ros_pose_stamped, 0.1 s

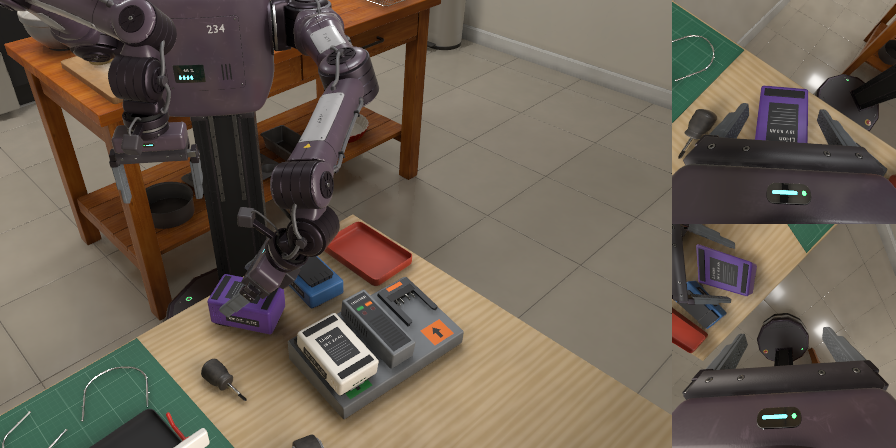R 509 -52 1070, 0 0 -100, 0 -100 0, 110. L 602 67 924, -24 -62 -75, -93 36 0, 100. Camera 1417 169 1679, -79 6 -61, 9 100 -1
right_pose: {position: {x: 0.5092, y: -0.0522, z: 1.0699}, orientation: {x: 1.000, y: 0.000, z: 0.000, w: 0.000}}
right_gripper: {position: 0.1100}
left_pose: {position: {x: 0.6016, y: 0.0668, z: 0.9240}, orientation: {x: 0.527, y: -0.772, z: 0.199, w: 0.293}}
left_gripper: {position: 0.0999}

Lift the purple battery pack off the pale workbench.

right_pose: {position: {x: 0.5091, y: -0.0524, z: 1.0699}, orientation: {x: 1.000, y: 0.000, z: 0.000, w: 0.000}}
left_pose: {position: {x: 0.5951, y: 0.0508, z: 0.9046}, orientation: {x: 0.527, y: -0.774, z: 0.201, w: 0.290}}
